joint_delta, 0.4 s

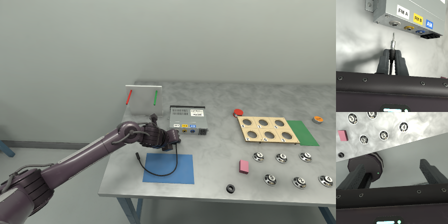R joints -33 138 21 77 -77 43 105, 512 -451 315, 0 0 -100, 0 -100 0, 110. L joints 33 35 -47 91 -40 -34 113, 599 83 31, 55 -37 -75, 14 -84 52, 11. Torso joints 782. Camera 138 17 648, 71 16 -68, 22 -98 0

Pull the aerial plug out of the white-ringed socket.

R501499500501500499500500 L504505501509492495498489
